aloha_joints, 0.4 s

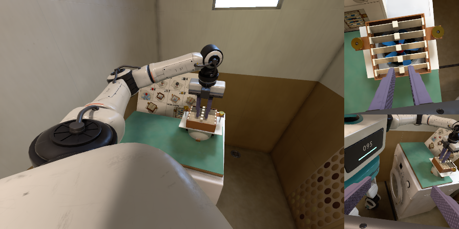R joints 94 54 -52 100 -35 92 -46, 335 -118 442, -26 77 -58, 92 38 8, 128. L joints 76 72 -62 99 -100 102 -111, 458 453 179, 11 10 -99, 72 -70 1, 28. Torso joints 398. Base. Head 63 36. Camera 110 78 533, 37 72 -58, 89 -46 0
[1.330, 1.260, -1.077, 1.722, -1.747, 1.787, -1.935, 0.22, 1.640, 0.942, -0.909, 1.749, -0.612, 1.608, -0.809, 1.00, 0.398, 0.000, 0.000, 0.000, 1.095, 0.624]

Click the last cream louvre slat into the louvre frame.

[1.395, 1.340, -1.005, 1.905, -1.697, 1.852, -1.845, 0.44, 1.639, 0.943, -0.908, 1.750, -0.612, 1.608, -0.809, 1.00, 0.398, 0.000, 0.000, 0.000, 1.094, 0.623]
